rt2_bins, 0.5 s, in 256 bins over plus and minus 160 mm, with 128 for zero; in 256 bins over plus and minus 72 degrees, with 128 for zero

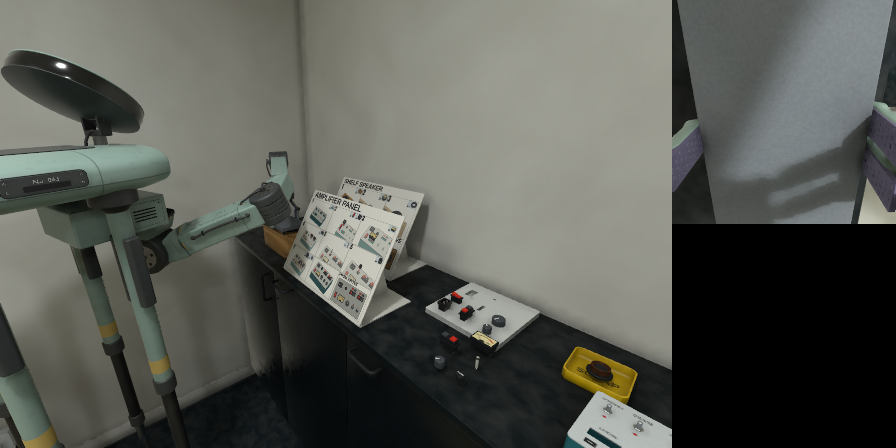R 700 -68 111, 1 -1 -100, -93 38 -1, 103. Base. Camera -201 -891 509, 80 51 -32, 53 -85 -2

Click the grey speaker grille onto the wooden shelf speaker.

0 128 128 118 128 128 128 57 128 128 128
